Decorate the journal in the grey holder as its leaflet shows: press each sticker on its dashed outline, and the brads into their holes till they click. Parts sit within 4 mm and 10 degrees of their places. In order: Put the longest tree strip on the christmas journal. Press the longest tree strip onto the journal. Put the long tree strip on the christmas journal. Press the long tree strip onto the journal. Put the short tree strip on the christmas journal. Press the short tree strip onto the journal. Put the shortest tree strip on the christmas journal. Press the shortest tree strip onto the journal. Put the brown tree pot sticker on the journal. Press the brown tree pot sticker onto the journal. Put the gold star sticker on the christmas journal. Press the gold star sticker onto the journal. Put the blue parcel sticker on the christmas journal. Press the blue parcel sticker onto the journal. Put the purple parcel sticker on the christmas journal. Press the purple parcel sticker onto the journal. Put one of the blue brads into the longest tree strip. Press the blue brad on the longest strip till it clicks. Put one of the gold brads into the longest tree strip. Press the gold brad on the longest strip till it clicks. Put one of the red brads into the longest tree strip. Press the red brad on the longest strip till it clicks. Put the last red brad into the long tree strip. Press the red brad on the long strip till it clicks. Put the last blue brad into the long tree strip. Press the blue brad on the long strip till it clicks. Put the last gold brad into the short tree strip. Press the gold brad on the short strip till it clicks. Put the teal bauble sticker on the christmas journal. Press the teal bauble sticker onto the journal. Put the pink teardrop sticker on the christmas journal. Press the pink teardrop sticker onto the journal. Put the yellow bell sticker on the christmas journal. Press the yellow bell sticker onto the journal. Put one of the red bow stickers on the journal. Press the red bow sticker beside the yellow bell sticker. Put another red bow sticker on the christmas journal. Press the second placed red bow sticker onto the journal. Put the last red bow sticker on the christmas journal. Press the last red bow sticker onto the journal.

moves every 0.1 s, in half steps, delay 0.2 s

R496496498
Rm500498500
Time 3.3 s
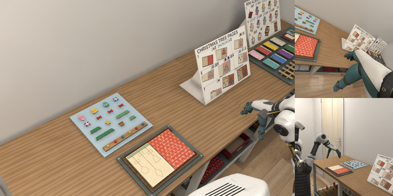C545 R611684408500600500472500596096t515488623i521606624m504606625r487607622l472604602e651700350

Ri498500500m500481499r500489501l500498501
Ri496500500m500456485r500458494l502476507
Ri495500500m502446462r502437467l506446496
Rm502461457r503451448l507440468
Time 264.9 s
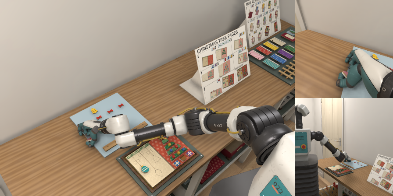C545 R450752427460589476434490574025t520519606i517575607m507544574r490540566l478540559e565698417

hold
hold
hold
hold
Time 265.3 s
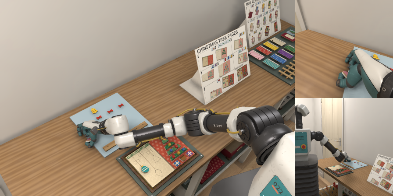C545 R449752427460589477434490574025t520519606i517575607m507544574r490540566l478539559e565698417

hold
hold
hold
hold
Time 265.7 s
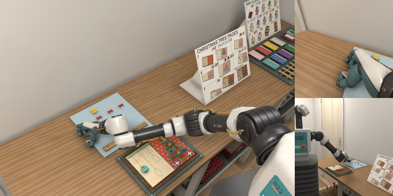C545 R449752427460589477434490574025t520519606i517575607m507544574r490540566l478539559e565698417

hold
R502494496t501500500
R504490491
R512490478
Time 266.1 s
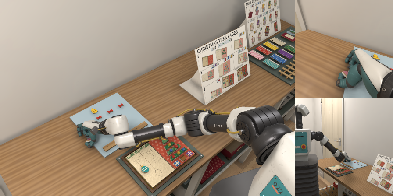C545 R449752427460589477434490574025t520519606i517575607m507544574r490540566l478539559e565698417

R521492466
R533494454
R541494449t499500500
R543498452
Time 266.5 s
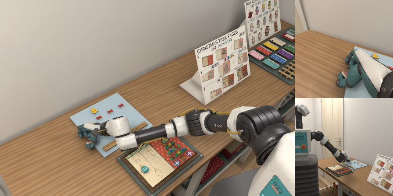C545 R452750422460589477434490574025t521519606i517575607m507544574r490540566l478540559e569698417

R536500459
R524502471
R514502482t500500501
hold
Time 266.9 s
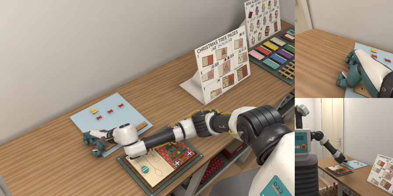C545 R459750414460589477434490574025t520519606i517575607m507544574r490540566l478540559e574700418

R502498496
hold
Rt499500500
Rt500500499
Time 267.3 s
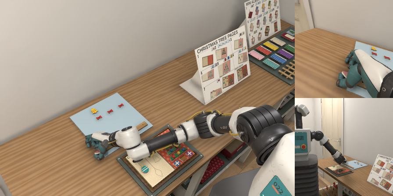C545 R461751412460589477434490574025t520519607i517575607m507544574r490540566l478540559e576700417

Rt500500499
hold
Rt499500500
hold
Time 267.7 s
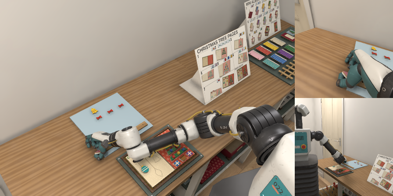C545 R461751412460589477434490574025t520519606i517575607m507544574r490540566l478540559e576700417

hold
R501498502
R500498504
R503498505
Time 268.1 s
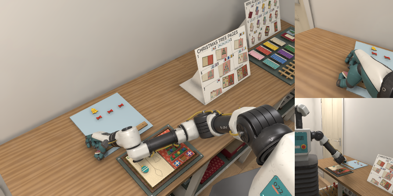C545 R461751412460589477434490574025t519519606i517575607m507544574r490540566l478540559e576700417

R505498504503502498500
R506496501509506492500
R504496500514510489500t500499500
R502494499515512486500
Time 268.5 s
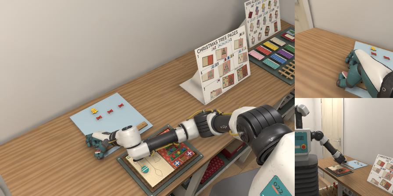C545 R461751413461589478434490575025t519519606i517575607m507544574r490540566l478540559e576700417

R504496500515512486500
R503494501515512486500
R504496500515512486500
R502496499514512484500
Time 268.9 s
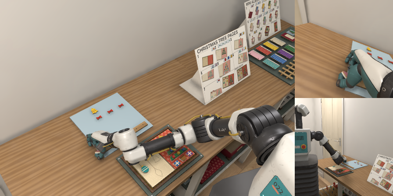C545 R462751414468594490440488579026t519518606i517575607m507544574r490540566l478540559e572704411

R504496500514512484500t500501500
R502494499514512484500
R504496500514512484500
R504496500512512485500
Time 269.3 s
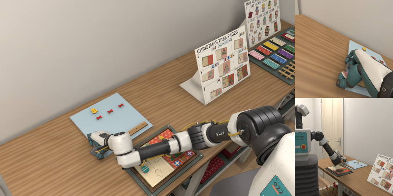C545 R463751415476597500444486582026t519519606i517575607m507544574r490540566l478540559e569707406

R503496501512512485500
R503496501514512484500
R503494501514512484500
R504494500513514483500
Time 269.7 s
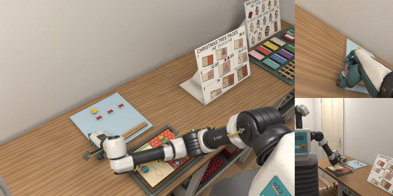C545 R464751416487599510450485585025t519519606i517575607m507544574r490540566l478540559e563709399

R503494498509510488500
R502496496505506492500t499500499
R502498499
Rt499500500
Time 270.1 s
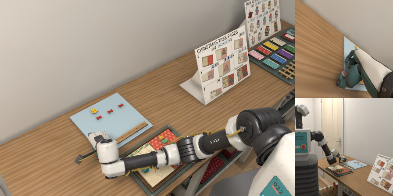C545 R465750416500598519455483588025t519519606i517575607m507544574r490540566l478540559e557710391

hold
Rt500499500
hold
R502494499
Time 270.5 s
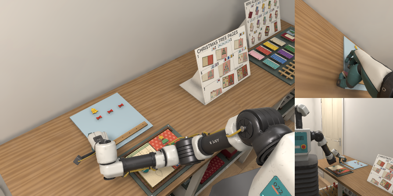C545 R465750416500598519456483588025t518519606i517575607m507544574r490540566l478540559e557710391

R502488499
R502482499t501500500
R502478499
R502474499
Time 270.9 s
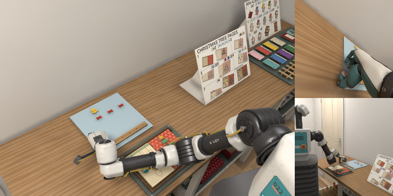C545 R465749416500598519456483588025t519519606i517575607m507544574r490540566l478540559e557710391

R503462501500498500500t501500500
R500454504498496501500
R498462513491488501500
R495478519485480498500
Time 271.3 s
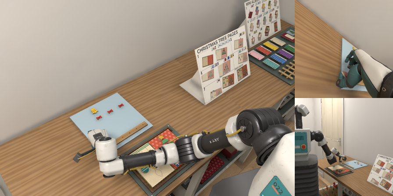C545 R465744416500598519455483588025t520519606i517575607m507544574r490540566l478540559e557708394

R496490524482476497500
R496494524482474497500
R495496519485478498500
R495494515487482498500t497494504i498506504
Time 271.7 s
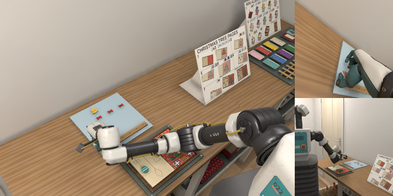C545 R464741420499599511445490583025t520519606i517575607m507544574r490540566l478540559e558704404

R497496511490488499500t497486515i498515516
R500496507493492500500t498480517i499518517
Rt500484512
R502496499500498500500t501493504
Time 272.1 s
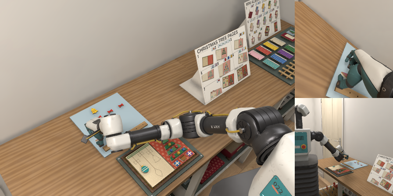C545 R463740423500600501434499575042t518509617i514587620m507544574r490540566l478540559e560697415

Rt501500500
hold
Rt500501499
Rt500501500
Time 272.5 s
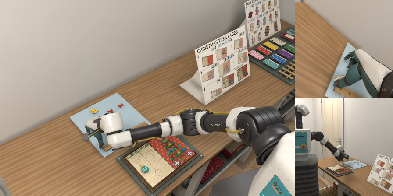C545 R463740423500600500433500575056t519498624i515595626m507544574r490540566l478540559e560697416

Rt499502500
hold
hold
Rt499500500
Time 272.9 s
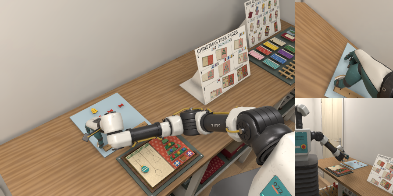C545 R463740423500600500433500575054t519500624i515594626m507544574r490540566l478540559e560697416

hold
Rt497498501m500500502
Rt497495501i501503500m499501512r500500503l501499501
Rt498492500i504508499m498510532r499501525l502496513
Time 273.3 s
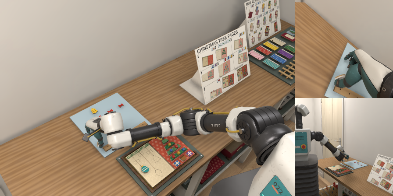C545 R463740423500600500433500575053t518501624i515594626m507544574r490540566l478540559e560697416

Rt500491499i505509499m498539546r497526550l499509538
Rt500492499i504507499m498559536r495560549l493540546
Rm500550515r499558527l492567525
Rr501533506l495549505
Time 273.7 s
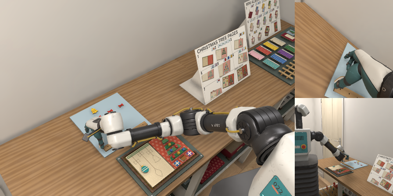C545 R463740423500600500433500575072t515492624i519602625m504556610r489543596l480536578e560697416

Rt500498500m500508499r501515498l500523495
Rr500508498l501506497
Rl500505497
hold
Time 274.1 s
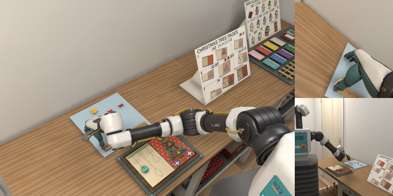C545 R463740423500600500433500575096t515488623i521605624m504606625r488601623l472599605e560697416

Rt500511502i500495501m500494500r500494500l499494503
Rt500518502i500488501m500488500r500488500l499489505
Ri500487500m500488500r500488500l500489504
Rt500511500i501489500m500488500r500488500l500488502
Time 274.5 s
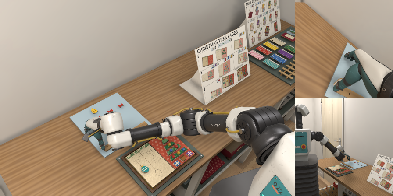C545 R463740423500600500433500575094t515493624i520601625m504602625r487602622l472596606e560697416

Rt500511500i501488500m500488500r500488500l500488500
Rt500512500i500488500m500488500r500488500l500489500
Rt500511500i500488500m500488500r500488500l500489500
Rt500509500i500488500m500488500r500488500l500495500
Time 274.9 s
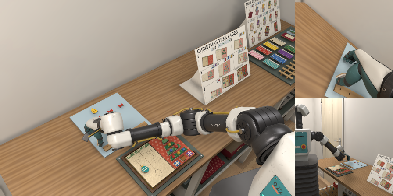C545 R463740423500600500433500575060t515511625i521584626m504586625r488585622l472579609e560697416

Rt500509500i500489500m500488500r500488500l500496500
Rt500504500i500495500m500495500r500495500l500498500
Rt500504500i500497500m500495500r500496500l500498500
Rt500502499m500499500r500495500l500495500
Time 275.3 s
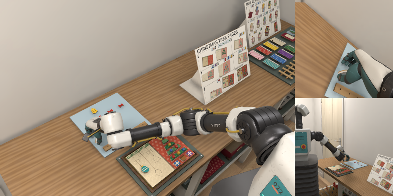C545 R463740423500600500433500575035t515521625i521571626m504572625r487572622l472572609e560697416

Rt500506498i500497499
Rt501509498i500495499m500499499
Rt501508498
Rt501507498i500495499m500497499r500497500l500498500
